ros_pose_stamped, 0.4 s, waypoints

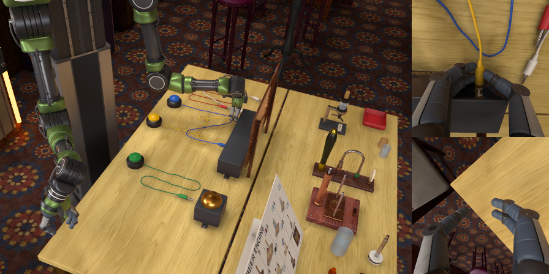R 501 -399 122, 0 0 -100, 0 100 0, 40, tips 0 -29 145, 12 28 147, -12 28 147. L 326 554 46, -1 -1 -100, -47 88 0, 9, tips 0 12 142, 12 -15 145, -12 -14 145. Base. Camera 1408 -619 1277, -56 51 -65, 63 77 7
right_pose: {position: {x: 0.5014, y: -0.3992, z: 0.1221}, orientation: {x: 0.001, y: 1.000, z: 0.000, w: 0.002}}
right_gripper: {position: 0.0397}
right_thumb: {thumb_x: 0.0000, thumb_y: -0.0289, thumb_z: 0.1455}
right_index: {index_x: 0.0115, index_y: 0.0279, index_z: 0.1467}
right_middle: {middle_x: -0.0115, middle_y: 0.0279, middle_z: 0.1467}
left_pose: {position: {x: 0.3264, y: 0.5543, z: 0.0461}, orientation: {x: 0.243, y: -0.970, z: 0.002, w: 0.006}}
left_gripper: {position: 0.0088}
left_thumb: {thumb_x: 0.0000, thumb_y: 0.0118, thumb_z: 0.1422}
left_index: {index_x: 0.0115, index_y: -0.0145, index_z: 0.1447}
left_middle: {middle_x: -0.0115, middle_y: -0.0136, middle_z: 0.1445}
base: {forward: 0.0000, left: 0.0000, turn_left: 0.000}

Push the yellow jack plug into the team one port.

right_pose: {position: {x: 0.5018, y: -0.3993, z: 0.1219}, orientation: {x: 0.004, y: 1.000, z: 0.002, w: 0.004}}
right_gripper: {position: 0.0394}
right_thumb: {thumb_x: 0.0000, thumb_y: -0.0290, thumb_z: 0.1450}
right_index: {index_x: 0.0115, index_y: 0.0280, index_z: 0.1462}
right_middle: {middle_x: -0.0115, middle_y: 0.0280, middle_z: 0.1462}
left_pose: {position: {x: 0.3286, y: 0.5560, z: 0.0473}, orientation: {x: 0.243, y: -0.970, z: 0.000, w: 0.001}}
left_gripper: {position: 0.0000}
left_thumb: {thumb_x: 0.0000, thumb_y: -0.0142, thumb_z: 0.1272}
left_index: {index_x: 0.0115, index_y: 0.0074, index_z: 0.1347}
left_middle: {middle_x: -0.0115, middle_y: 0.0082, middle_z: 0.1341}
base: {forward: -0.0001, left: -0.0001, turn_left: 0.000}
